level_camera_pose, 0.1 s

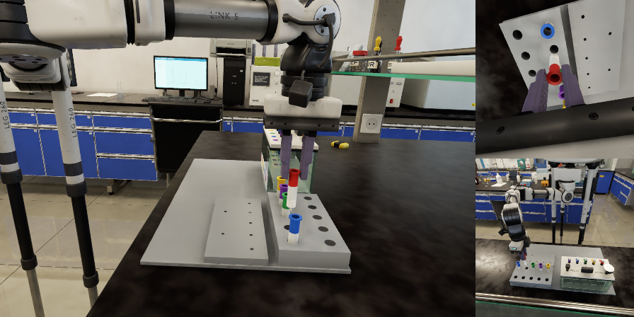R 100 160 456, 0 100 1, -100 0 2, 20. Base. Camera 302, 1 30 95, 100 -4 0
R525540364500600501400500502020 B500500500

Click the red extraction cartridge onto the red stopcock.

R525529372500600501400500501000
